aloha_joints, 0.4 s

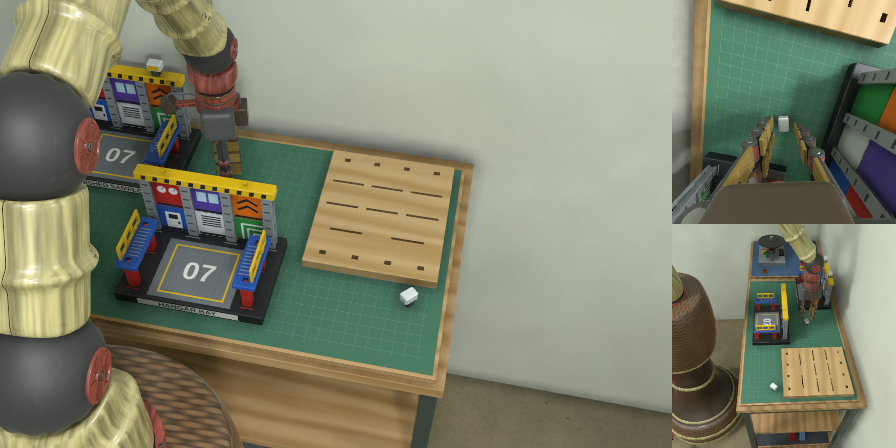R joints 0 29 36 80 -1 34 78, 652 4 72, 0 -1 -100, -97 -22 0, 33. Torso joints 292. Base. Camera -283 -338 1094, 64 10 -76, 16 -99 1
[-0.008, 0.514, 0.621, 1.396, -0.010, 0.593, 1.361, 0.25, 0.292, 0.000, 0.000, 0.000]

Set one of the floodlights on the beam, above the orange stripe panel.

[-0.004, 0.544, 0.630, 1.381, 0.002, 0.566, 1.338, 0.25, 0.292, 0.000, 0.000, 0.000]
